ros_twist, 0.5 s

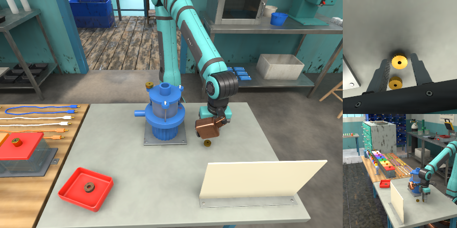R 412 133 22, 0 0 -100, 0 100 0, 39. Camera 927 -60 582, -75 4 -66, 4 100 2

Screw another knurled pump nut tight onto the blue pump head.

twist: {linear: {x: -0.001, y: -0.001, z: -0.003}, angular: {x: 0.00, y: 0.00, z: 0.00}}
gripper: {position: 0.039}
